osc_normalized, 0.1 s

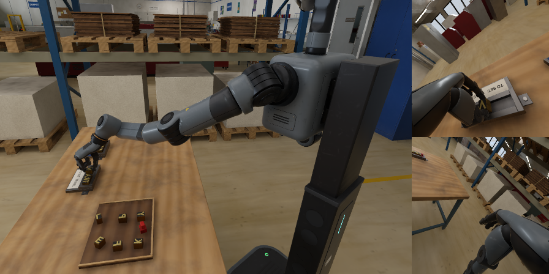R 432 -259 1064, 0 0 -100, 100 0 0, 96, tips 17 -13 122, 29 106 123, 6 107 125, -18 107 121. L 637 588 873, 0 0 -100, -25 -97 0, 10, tips 17 -28 124, 25 -63 125, 6 -45 64, -14 -43 56. Base. Camera -327 781 1445, 68 -60 -43, -65 -76 2

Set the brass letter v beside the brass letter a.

[0.000, 0.000, 0.000, 0.000, 0.000, 0.000, -1.00, 0.000, 0.000, 0.000, 0.000, 0.000, 0.000, 0.000, 0.000, 0.000, 0.000, 0.000, 0.000, -0.004, -0.002, -0.014, 0.000, 0.000, 0.000, 1.00, 0.002, 0.012, 0.000, 0.000, -0.008, 0.001, 0.000, 0.000, 0.000, 0.000, 0.000, 0.000, 0.000, 0.000, 0.000]
